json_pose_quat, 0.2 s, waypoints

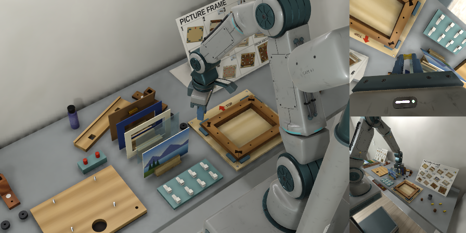R 476 -18 148, 0 0 -100, -59 81 0, 20. Base. Camera -302 643 1224, 55 -40 -73, -58 -81 0
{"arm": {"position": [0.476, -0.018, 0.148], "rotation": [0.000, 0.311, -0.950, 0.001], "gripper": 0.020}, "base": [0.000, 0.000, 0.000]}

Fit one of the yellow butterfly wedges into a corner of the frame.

{"arm": {"position": [0.493, -0.050, 0.102], "rotation": [-0.001, 0.353, -0.935, 0.002], "gripper": 0.000}}
